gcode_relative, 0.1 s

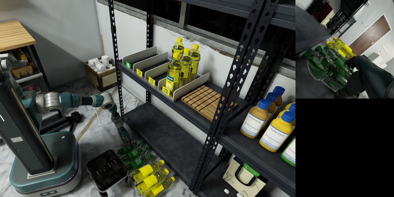R 62 -580 86, -50 -2 -87, -82 -30 48, 91, tips 15 -6 124, 21 100 126, 4 100 125, -12 101 122, -28 100 105. Base. Camera -889 -469 1360, 74 -22 -64, -27 -96 1

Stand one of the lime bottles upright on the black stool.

G91 G1 X-5.6 Y-0.3 Z-10.0 A0.0 B0.0 C0.0 S82.8
M100 (thumb) 0.0 4.5 1.0
M100 (index) 0.0 -2.0 0.5
M100 (middle) 0.0 -1.1 0.0
M100 (ring) 0.0 -2.1 0.0
M100 (little) -0.1 -2.3 1.1
